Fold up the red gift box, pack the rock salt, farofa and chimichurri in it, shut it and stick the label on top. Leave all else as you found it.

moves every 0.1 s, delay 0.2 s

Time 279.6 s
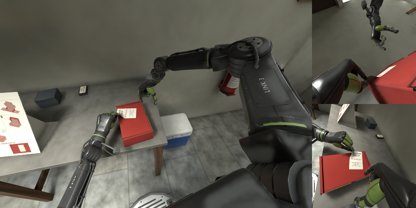C546 R488615366513596475412522542049t515503624i515591626m506543575r490540566l479539559e563539331 L441633355512550586486586452000t515460624i517448625m506455565r490459558l478459552e425630227

R492539476500499500500
R493537480e496521504
R497523491e497517503
R500517496e496510502
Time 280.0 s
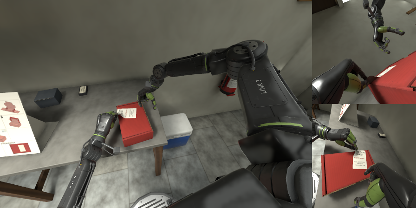C546 R486624362513596475412523541049t515503624i515591626m506543575r490540566l479539559e562542332 L441633355512550586485586452000t515460624i517448625m506455565r490459558l478459552e425630228

R500514498e495509502
R500508499
hold
hold
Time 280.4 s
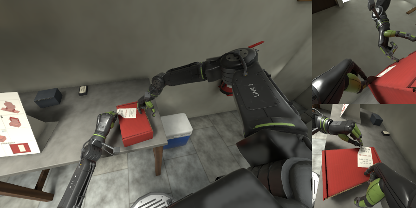C546 R485633360513596475411522541049t515503624i515590626m506543575r490540566l479539559e561547333 L441633355511550586485586452000t515460624i517448625m506455565r490459558l478459552e425630228

R502506498i499503499
R502507498
R502507498i499504499
R503507498i499505499
